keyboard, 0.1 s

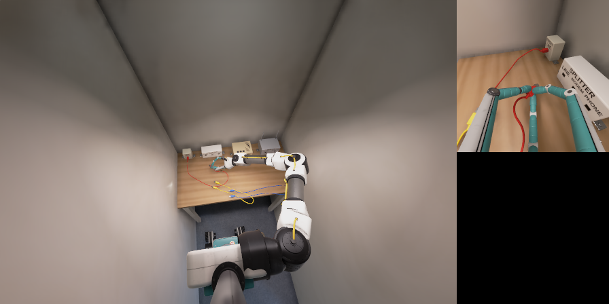R -124 1157 552, -78 61 14, 43 37 82, 6, tips 0 -10 199, 4 3 195, -11 7 200. Base. Camera 1225, 0 86 50, 100 0 0

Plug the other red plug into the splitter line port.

> a5 f1 w6 k1 e3 j1 x6
